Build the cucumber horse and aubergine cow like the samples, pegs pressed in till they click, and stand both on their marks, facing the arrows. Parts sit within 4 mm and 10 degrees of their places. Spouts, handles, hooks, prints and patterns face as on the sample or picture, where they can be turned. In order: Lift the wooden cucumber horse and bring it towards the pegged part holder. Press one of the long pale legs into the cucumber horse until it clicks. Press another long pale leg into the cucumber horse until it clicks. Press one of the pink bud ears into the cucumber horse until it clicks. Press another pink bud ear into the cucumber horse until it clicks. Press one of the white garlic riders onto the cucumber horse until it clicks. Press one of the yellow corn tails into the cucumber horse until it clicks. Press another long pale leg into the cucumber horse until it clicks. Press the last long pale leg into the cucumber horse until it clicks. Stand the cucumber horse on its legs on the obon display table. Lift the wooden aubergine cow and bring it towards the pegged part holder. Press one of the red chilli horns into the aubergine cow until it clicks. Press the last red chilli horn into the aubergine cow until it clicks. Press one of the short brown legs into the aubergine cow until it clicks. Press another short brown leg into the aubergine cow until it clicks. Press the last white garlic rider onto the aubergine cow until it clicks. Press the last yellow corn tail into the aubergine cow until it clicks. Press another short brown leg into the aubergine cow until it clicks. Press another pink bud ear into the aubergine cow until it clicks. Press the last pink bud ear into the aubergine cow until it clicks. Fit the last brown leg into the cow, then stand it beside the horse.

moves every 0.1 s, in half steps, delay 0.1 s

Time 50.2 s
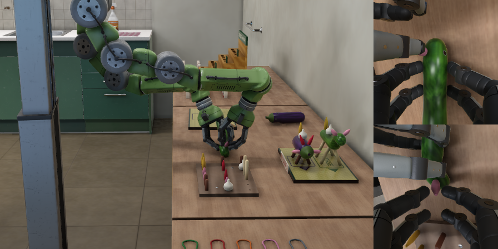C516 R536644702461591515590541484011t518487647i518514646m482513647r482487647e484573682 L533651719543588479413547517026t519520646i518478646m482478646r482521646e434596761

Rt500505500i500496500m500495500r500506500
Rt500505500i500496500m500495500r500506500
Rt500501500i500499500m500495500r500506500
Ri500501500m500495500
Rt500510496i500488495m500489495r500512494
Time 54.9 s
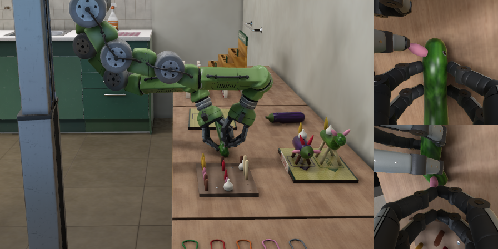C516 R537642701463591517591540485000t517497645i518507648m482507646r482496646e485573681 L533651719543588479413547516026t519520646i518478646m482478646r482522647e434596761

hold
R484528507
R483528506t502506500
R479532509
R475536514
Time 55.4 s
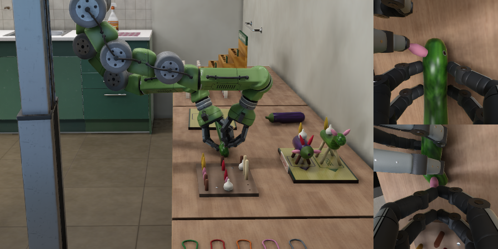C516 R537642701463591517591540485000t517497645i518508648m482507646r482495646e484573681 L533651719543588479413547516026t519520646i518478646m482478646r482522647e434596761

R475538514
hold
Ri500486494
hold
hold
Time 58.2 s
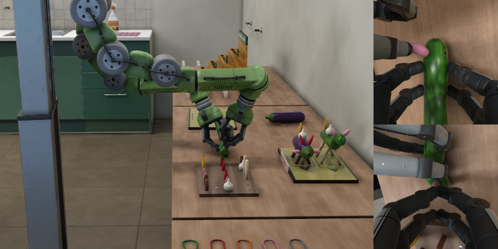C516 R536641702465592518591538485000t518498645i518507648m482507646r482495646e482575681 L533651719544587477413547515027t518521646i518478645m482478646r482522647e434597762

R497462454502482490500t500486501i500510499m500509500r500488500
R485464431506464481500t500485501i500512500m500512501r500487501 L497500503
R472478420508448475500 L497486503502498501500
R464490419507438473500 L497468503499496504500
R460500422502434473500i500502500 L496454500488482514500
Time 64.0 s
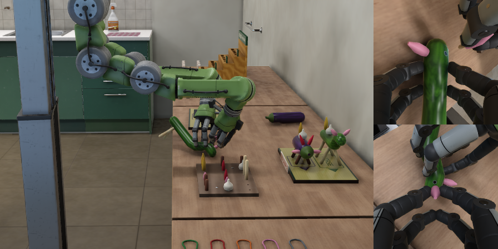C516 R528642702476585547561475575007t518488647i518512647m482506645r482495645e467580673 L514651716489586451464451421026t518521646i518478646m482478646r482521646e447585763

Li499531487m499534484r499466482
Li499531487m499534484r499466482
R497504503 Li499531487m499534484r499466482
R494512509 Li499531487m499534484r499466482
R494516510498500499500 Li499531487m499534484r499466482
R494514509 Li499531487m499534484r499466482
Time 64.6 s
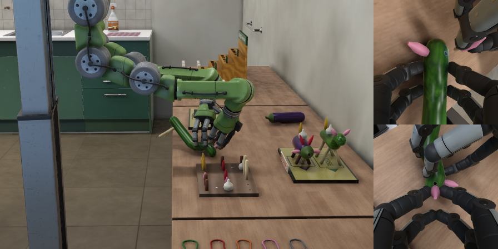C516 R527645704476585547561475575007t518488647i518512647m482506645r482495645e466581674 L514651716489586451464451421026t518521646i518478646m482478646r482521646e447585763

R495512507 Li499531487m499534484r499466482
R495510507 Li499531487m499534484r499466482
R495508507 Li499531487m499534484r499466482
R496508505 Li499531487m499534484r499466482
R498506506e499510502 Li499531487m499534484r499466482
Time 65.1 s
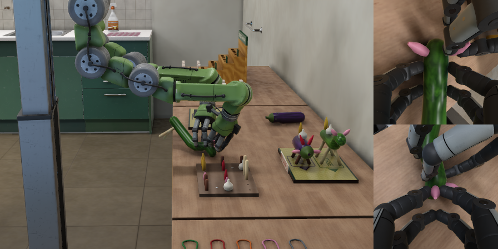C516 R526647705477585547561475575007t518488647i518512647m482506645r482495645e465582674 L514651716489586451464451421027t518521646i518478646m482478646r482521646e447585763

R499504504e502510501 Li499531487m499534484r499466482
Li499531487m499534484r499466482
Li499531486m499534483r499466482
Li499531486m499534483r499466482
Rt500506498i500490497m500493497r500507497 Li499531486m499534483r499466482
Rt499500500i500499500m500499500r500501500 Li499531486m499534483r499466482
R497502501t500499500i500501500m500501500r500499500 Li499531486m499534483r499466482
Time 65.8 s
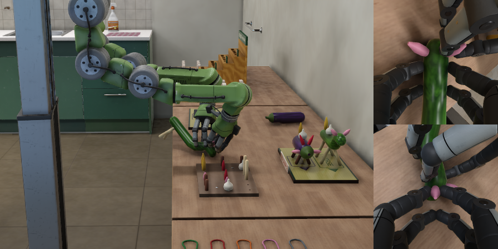C516 R526648706477585547561475575008t518488647i518512648m482506646r482494646e465583674 L514651716489586451464451421026t518521646i518478646m482477646r482521646e447586763

Rt500499500i500501500m500501500r500499500 Li499531487m499534484r499466483
Rt500498499i500502499m500502499r500498499 Li499531487m499534484r499466483
Rt500497500i500502500m500503500r500497500 Li499531486m499534483r499466482
R501494496t500496500i500504500m500503500r500497500 Li499531486m499534483r499466482
R506486491501498503500t500498500i500503500m500505500r500495500 Li499531487m499534484r499466483
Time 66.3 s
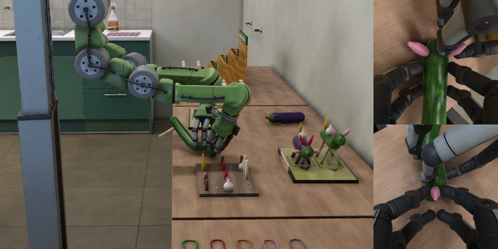C516 R526648705477585547561475575015t518484647i518515647m482510646r482490646e465583674 L514651716489586451464451421026t518521646i518478646m482477646r482521646e447586763

R506484490t501500500i500501500m500505501r500495501 Li499531487m499534484r499466483
Rt500501500m500505501r500495501 Li499531486m499534483r499466482
Li499531486m499534483r499466482
Ri500499499 Li499531487m499534484r499466483
Li499531487m499534484r499466483
Rt500505500i500494500m500495500r500505500 Li498531486m499534483r499466482
Ri500495500 Li498531486m499534483r499466482
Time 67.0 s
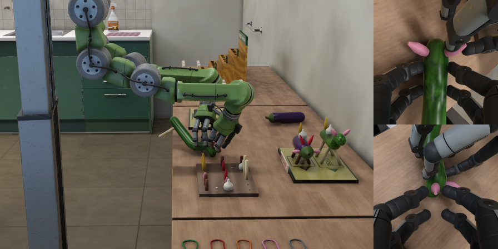C516 R527646704475585547561476576015t518484647i518515646m482515647r482485647e466582674 L514651716489586451464451421026t518521646i518478646m482477646r482521646e447586763

Rt500505500i500495500m500495500r500505500 Li498531486m499534483r499466482
Rt500505500i500494500m500495500r500505500 Li498531487m499534484r499466483
Rt500500499i500499500m500495500r500505500 Li498531487m499534484r499466483
Rt500500499m500495500r500505500 Li498531486m498534483r499466482
Rt500507497i500490496m500493497r500507497 Li498531486m498534483r499466482
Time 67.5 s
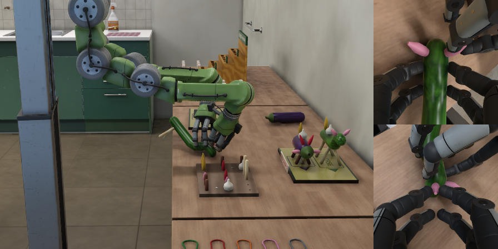C516 R527646704475585547561476576008t518488647i518512648m482508647r482493647e466582674 L514651716489586451464451421026t518521646i518478646m482477646r482521646e447586763

Rt500516494i500477489m500482490r500518490 Li498531487m498534484r499466483
Rt500523488i500467480m500472481r500528481 Li498531487m498534484r498466483
Rt500524487i500466479m500470480r500530480 Li498531486m498534483r498466482
Ri500466479 Li498531486m498534483r498466482
R497502501m500471481r500529481 Li498531486m498534483r498466482
R496506505 Li498531487m498534484r498466483
R492514510 Li498531487m498534484r498466483
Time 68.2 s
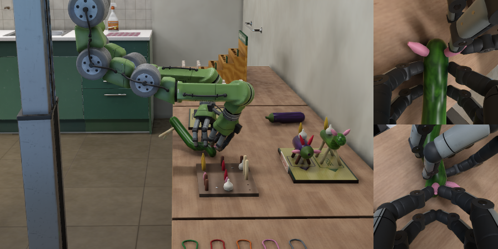C516 R527646704475585547561476576002t518491646i518510647m482505645r482495645e466582674 L514651716489586451464451421026t518521646i518478646m482477646r482521646e447586763

R488520513 Li498531486m498534483r498466482
R483528515e490524504 Li498532486m498535483r498466483e503498497
R481530514e487528506 Li498532486m498535482r498467483e505496498
R482530512499500502500 Li498533486m498535483r498468484
R485528511 Lt501480492i498533485m498536482r498468483
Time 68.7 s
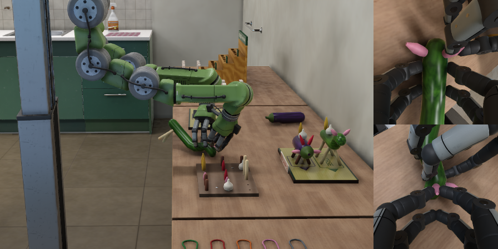C516 R526647705476584548561474575003t518493645i518512646m482505645r482495645e466584674 L514651716490586451464450421026t518519645i518477646m482476647r482520645e446586763

Li498533486m498536482r498468484
Li498533485m498536482r498468484
R490518504t500511495i500480492m500484492r500516492 Lt500481493i498533485m498536482r498469484
R498504495t500499500i500499500m500499500r500501500 Li498534485m498536481r498469484
R503496493i500501500m500501500r500499500 Li498534484m498537481r498469484
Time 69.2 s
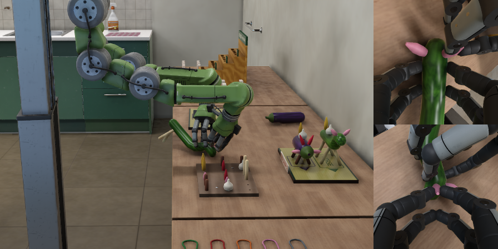C516 R527647705475584548561475575004t518492645i518513647m482506646r482494646e466584674 L514651716490586450464450421026t519519645i518477647m482476647r482520645e446586763

R502496494t500499500i500501500m500501500r500499500 Li498534484m498537480r498468484
Rt500499499i500501499m500501499r500499499 Li498533485m498536482r498468484
Rt500498499i500502499m500502499r500498499 Li498533485m498535482r498468484
R501490496t500491501i500507500m500510500r500490500 Li498533485m498535482r498468484
R507478488i500505500m500510501r500490501 Li498533485m498535482r498468484
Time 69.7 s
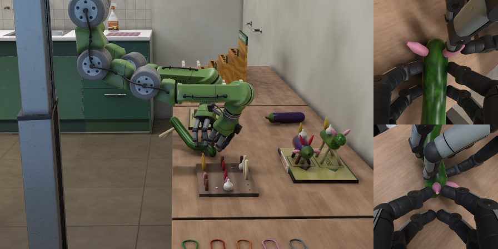C516 R527646704475584548561476575012t518488645i518516646m482510645r482490645e466584674 L514651716489586451464451421027t518520646i518477646m482477646r482521645e447585763

R510466465497498497500m500509501r500491501 Li498533485m498536482r498468484
R509458439495496491500 Li498533485m498536482r498468484
R506462416492492482500t500499501 L497498501i498533485m498536482r498468484
R499474400486486471500 L497482501i498533485m498535482r498468484
R493484394480482464500 L499468504503514493500i498533485m498536482r498468485
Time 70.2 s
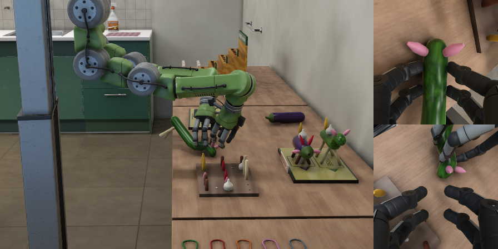C516 R530637687484590541553472580022t518481647i518519646m482519646r482481646e463580669 L514650716489587451464451421027t519520646i518477646m482477646r482521645e447585763

R491490393476480462500 L503462510504534480500i498533485m498536482r498468485
R490496392474480462500 L505472515505550472500i498533485m498535482r498467484
R490500392474478464500 L506482517506558470500i498533485m498535482r498467484
R490504392471478465500 L506488517506562470500i498533485m498535482r498467484
R490508392469478466500 L507490516506562470500i498533485m498535482r498467484
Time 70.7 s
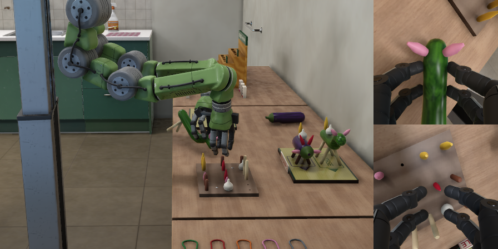C516 R529636657511597520528478593022t518481647i518519646m482519646r482481646e448584666 L516643720490591460424467444027t519520646i518478646m482477646r482521646e447584763

R489514394468480468500e451514499 L507492516507562473500i498533485m498535482r498467484
R489518394467480469500 L504494517507564473500i498533485m498535482r498467484
R488526402469482475500 L506494517506564474500i498533484m498535482r498467484
R489536416477488482500 L506494517507564477500i498533484m498535482r498467484
R493540441487494490500 L506496517509564478500i498533484m498535482r498467484
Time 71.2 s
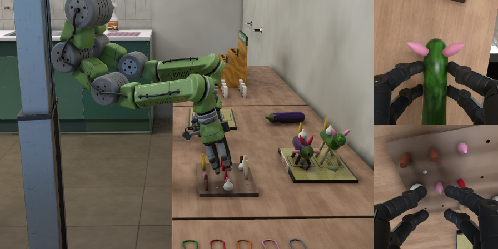C516 R527642630532595499509498600022t518481647i518519646m482519646r482481646e438589666 L518642724492595470401491496027t519520646i518478646m482477646r482521646e448585762

R499538471493498495500 L506496517509564478500i498533485m498535482r498467484
R499528493 L507496516508566480500i498533485m498535482r498467484
R497514501 L508496518507566481500i498533485m498535482r498467484
L506498517509566484500i498533485m498535482r498467484
L506498517509566484500i498533485m498535482r498467484
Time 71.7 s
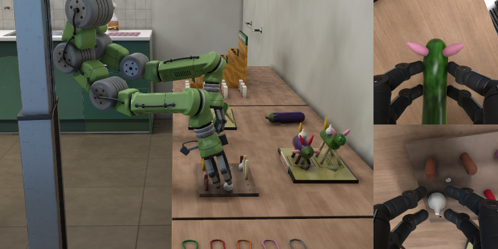C516 R527648626534594497508500600022t518481647i518519646m482519646r482481646e438591666 L521642729495598481416506553027t519520646i518478646m482477646r482521646e449586761

L504498517510566487500i498533485m498535482r498467484
L506498517510568487500i498533485m498535482r498467484
L506500517511568489500i498533484m498535482r498467484
L506500517511568489500i498533484m498535482r498467484
L506500517510568491500i498533484m498535482r498467484
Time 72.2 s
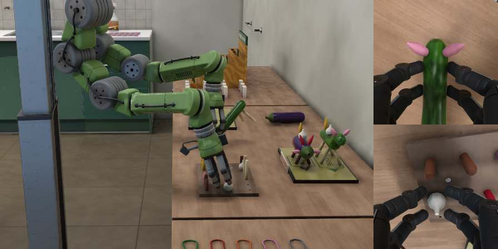C516 R527648626534594497508500600022t518481647i518519646m482519646r482481646e438591666 L523642734497600492463506593027t519520646i518478646m482478646r482521646e451587759

L506500517511568494500i498533485m498535482r498467484
L507500516510566496500t500479491i498533485m498535482r498467484
L506502517512568496500i498533485m498535482r498467484
L506502517512568496500i498533485m498535483r498467485
L504502517512568498500i498533485m498535483r498467485
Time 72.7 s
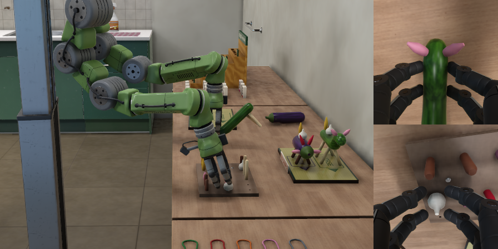C516 R527648626534594497508500600022t518481647i518519646m482519646r482481646e438591666 L525643738500600504524496597027t519520646i518478646m482478646r482521646e452589758

L504504517513568501500i498533484m498535482r498467484
L507504516512568503500i498533485m498535482r498467484
L507504516514566503500i498533485m498535482r498467484
L506504517513566505500i498533485m498535482r498467484
L504506517514568508500i498533484m498535482r498467484
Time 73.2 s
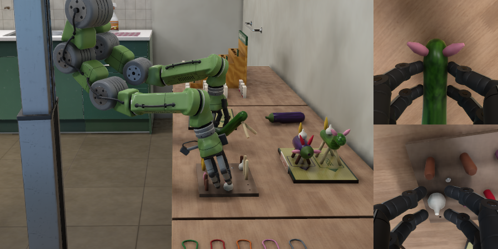C516 R527648626534594497508500600022t518481647i518519646m482519646r482481646e438591666 L527644742502599515576489564027t519520646i518478646m482478646r482521646e453590757

L505508515514568508500i498533484m498535482r498467484
L506510513513566510500i498533485m498535482r498467484
L504512517515564510500i498533485m498535482r498467484
L504520517511554509500i498533485m498535482r498467484
L504528512508536507500i498533485m498535482r498467484
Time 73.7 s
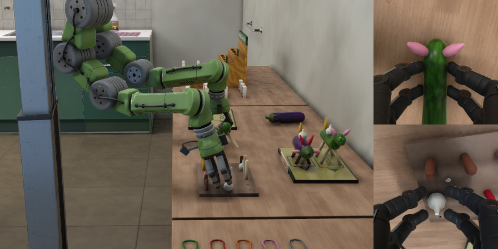C516 R527648626534594497508500600022t518481647i518519646m482519646r482481646e438591666 L529648747504597526599493511027t519520646i518478646m482478646r482521646e453592756

L501532509505520504500i498533485m498535482r498467484
L499524504i498533484m498535482r498467484
L497516501i498533484m498535482r498467484
Li498532485m498535482r498467484
Lt500479492i498532486m498535482r498467484
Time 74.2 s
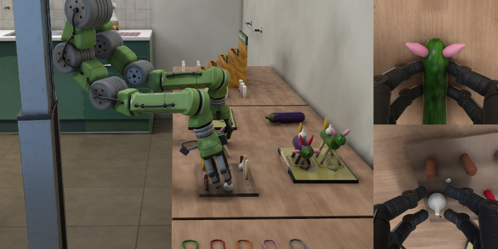C516 R526648626534594497508500600022t518481647i518519646m482519646r482481646e438591666 L530652747505596528600494501026t519520646i518478646m482478646r482521646e454592756

Li498532486m498534483r498467484
Li498532486m498534483r498467484
Li498532486m498534483r498467484
Li498532486m498535483r498467484
R499496504 Li498532486m498535482r498467484
Li498532486m498535483r498467484
Li498532486m498534483r498467484
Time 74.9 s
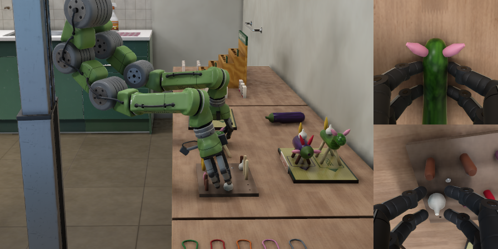C516 R526648626534594497508500600022t518481647i518519646m482519646r482481646e438591666 L530652747505596528600494501026t519520646i518478646m482478646r482521646e454592755

Li498532486m498534483r498467484
Li498532486m498535482r498467484
L499500502500500500500i498532486m498535482r498467484
Li498532486m498535483r498467484
Li498532486m498534483r498467484
Li498532486m498534483r498467484
Li498532486m498534483r498467484
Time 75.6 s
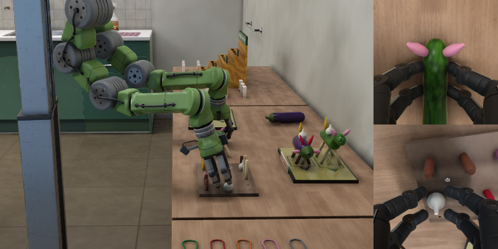C516 R527648626534594497508500600022t518481647i518519646m482519646r482481646e438591666 L530652747505596529600494501027t519520646i518478646m482478646r482522646e454592755

L497498501500500500500i498532486m498534483r498467484
Li498532486m498534483r498467484
Li498532486m498534483r498467484
Li498532486m498534483r498467484
L497500501t500484494i499525490m499527488r499474489
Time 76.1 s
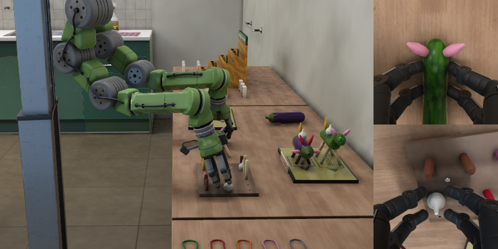C516 R527648626534594497508500600022t518481647i518519646m482519646r482481646e438591666 L530652747505595530600495501027t519521646i518478646m482478646r482522646e454592755

L495506502494500498500t500494498i500509497m500510497r500491497
L495512502492500499500t500501500i500499500m500499500r500501500
L495512502494498500500t500501500m500499500r500501500
L495512502496498500500t500502500i500499500m500499500r500501500
Lt500502500i500498500m500498500r500501500
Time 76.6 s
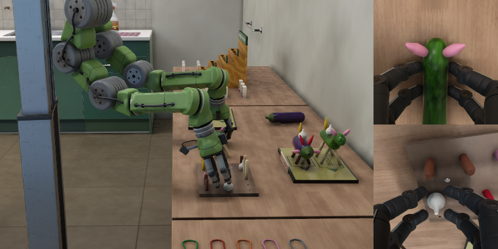C516 R526648626534594497508500600022t518481647i518519646m482519646r482481646e438591666 L530653747506596526600494502031t519523646i518476646m482476646r482524646e453593756

L497504501498500499500t500506500i500494500m500495500r500505500
L498498495490500498500t500511500i500489501m500489500r500511500
L496494488479502498500t500510500m500491500
L496494483462504498500
L497496480448504496500
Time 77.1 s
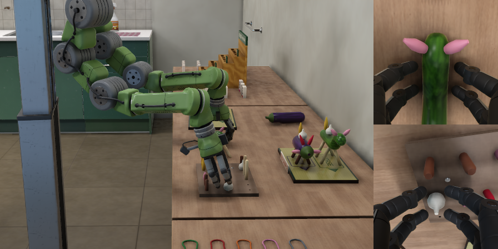C516 R527648626534594497508500600022t518481647i518519646m482519646r482481646e438591666 L529654745507599516600493502052t519534646i518466647m482466646r482534646e451594759

L498498478439504495500
L499498476435504495500
L498498478435504495500
L498498478440504493500
L497498480455504495500
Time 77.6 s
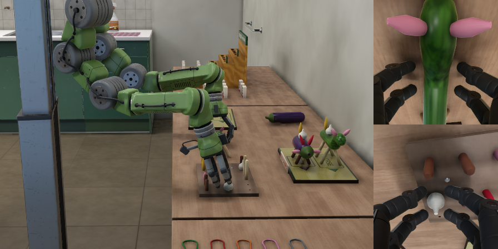C516 R527648626534594497508500600022t518481647i518519646m482519646r482481646e438591666 L530653737510592462599490503054t519535646i518465647m482465646r482535646e446598769

L498498484470502499500
L499498491485500500500
L500498496494500500500
L498500499
hold
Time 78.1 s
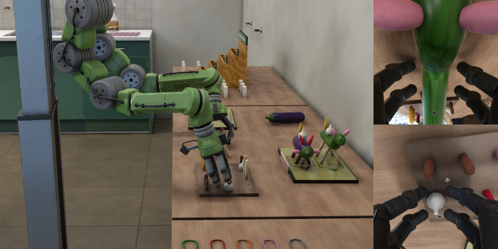C516 R527648626534594497508500600022t518481647i518519646m482519646r482481646e438591666 L530653733511583445599489503054t519535646i518465647m482465646r482535646e446599770

hold
hold
L497500501
hold
L497502501
Li500499500
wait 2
R497502501t500505500i500495500m500495500r500505500
R497506501
R497506501t500506500m500495500r500505500
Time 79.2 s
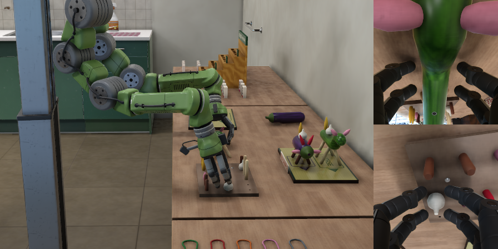C516 R526649626534594497508500600017t518484647i518517646m482517647r482483647e438591666 L530653733511583445599489504054t519535646i518465646m482465646r482535646e446599770

Rt500506500i500495500m500495500r500505500 Li500498500
R497498501t500505500i500495500m500495500r500505500
Rt500506500i500495500m500495500r500505500
Rt500505500i500495500m500499500r500501500
Rt500504500i500495500m500500499r500499500
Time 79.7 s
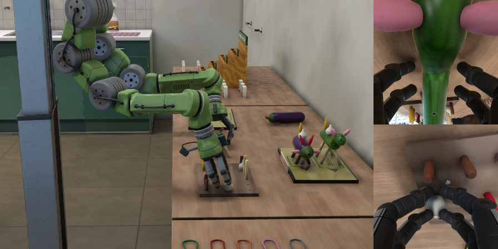C516 R526649626534594497508500600001t518493647i518510647m482511647r482489647e437591666 L530653733511583445599489504054t519535646i518465646m482465646r482535646e446599770

Ri500495500 Li500498501
Rt500502499i500498499m500496499r500504499
Rt500506497i500493496m500491497r500510496
Rt500504497i500496497m500493498r500507497
Rt500503498m500494498r500506498
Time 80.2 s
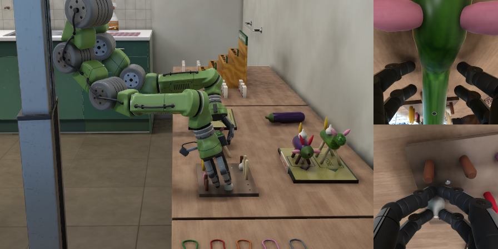C516 R526649626534594497508500600000t518495647i518508646m482510646r482490646e437591666 L530653733511583445599489504054t519535646i518465647m482465646r482535646e446599770

hold
Rt500503499
hold
Li500497500
Li500497500
Li500497501
L497500501
Li500497501
R499498502 L497500501t500497500i500503500m500503500r500496500
R497492501 L496494500501502498500t500496500i500505500m500505500r500495500
R497482501 L496490500t500496500i500505500
